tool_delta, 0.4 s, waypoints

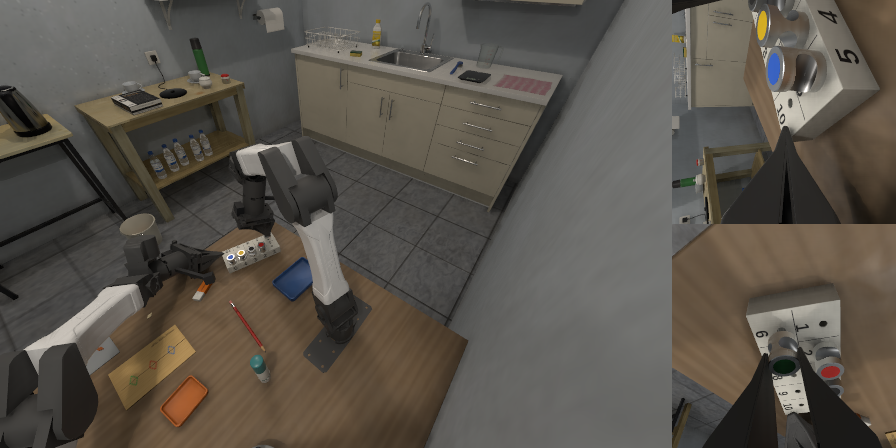R -210 585 568, -22 97 -11, 52 3 -85, 21. L -341 617 502, 42 40 81, -19 92 -36, 0. Camera 649, 0 70 71, 100 0 0

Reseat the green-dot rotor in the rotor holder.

R501499503498500501490 L500500500
